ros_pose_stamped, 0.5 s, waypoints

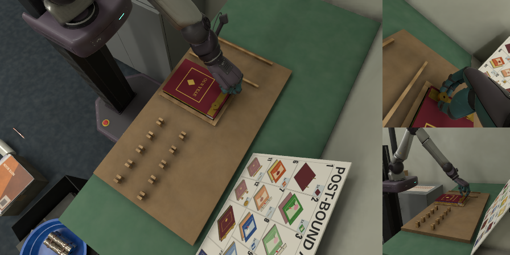R 589 79 67, 1 1 -100, 100 -4 1, 16, tips 15 30 124, 24 61 125, 6 61 125, -10 42 56, -22 42 51. Base. Camera 707 -291 702, -21 27 -94, 84 53 -4
pose: {position: {x: 0.5890, y: 0.0788, z: 0.0671}, orientation: {x: -0.721, y: -0.693, z: -0.006, w: 0.002}}
gripper: {position: 0.0156}
thumb: {thumb_x: 0.0151, thumb_y: 0.0300, thumb_z: 0.1243}
index: {index_x: 0.0243, index_y: 0.0607, index_z: 0.1255}
middle: {middle_x: 0.0059, middle_y: 0.0605, middle_z: 0.1246}
ring: {ring_x: -0.0099, ring_y: 0.0422, ring_z: 0.0561}
little: {little_x: -0.0219, little_y: 0.0418, little_z: 0.0513}
base: {forward: 0.0000, left: 0.0000, turn_left: 0.000}

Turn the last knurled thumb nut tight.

pose: {position: {x: 0.5886, y: 0.0768, z: 0.0672}, orientation: {x: -0.996, y: -0.085, z: -0.004, w: -0.003}}
gripper: {position: 0.0005}
thumb: {thumb_x: 0.0174, thumb_y: 0.0505, thumb_z: 0.1173}
index: {index_x: 0.0221, index_y: 0.0503, index_z: 0.1219}
middle: {middle_x: 0.0055, middle_y: 0.0538, middle_z: 0.1218}
ring: {ring_x: -0.0100, ring_y: 0.0425, ring_z: 0.0560}
little: {little_x: -0.0214, little_y: 0.0413, little_z: 0.0515}
base: {forward: 0.0001, left: -0.0001, turn_left: -0.001}
